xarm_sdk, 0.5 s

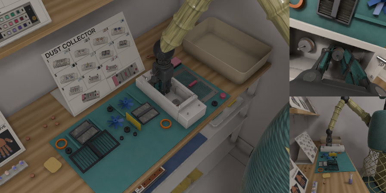R 703 -157 40, 0 0 -100, 100 -9 0, 31. Base. Camera 82 604 1124, 45 -47 -76, -73 -69 0
arm.set_servo_cartesian([702.7, -156.7, 39.5, -179.9, 0.2, 84.8])
arm.set_gripper_position(237)
base.move(0.0, 0.0, 0.0)

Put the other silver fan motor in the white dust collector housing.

arm.set_servo_cartesian([702.8, -157.2, 42.4, -179.8, 0.2, 84.8])
arm.set_gripper_position(405)
base.move(0.2, 0.0, 0.0)
